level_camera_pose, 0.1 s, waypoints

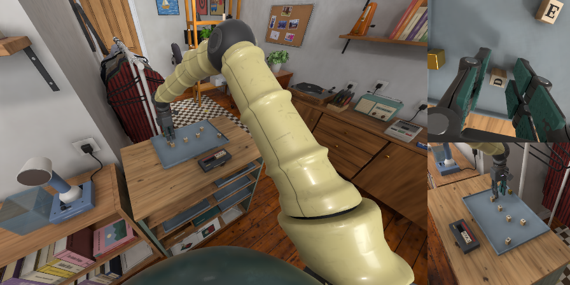R -263 551 694, 0 100 0, 52 0 -86, 31. Camera 612, 0 66 75, 100 0 0
R434638423500600500552500414031

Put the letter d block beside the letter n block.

R435639423500600500552500415031
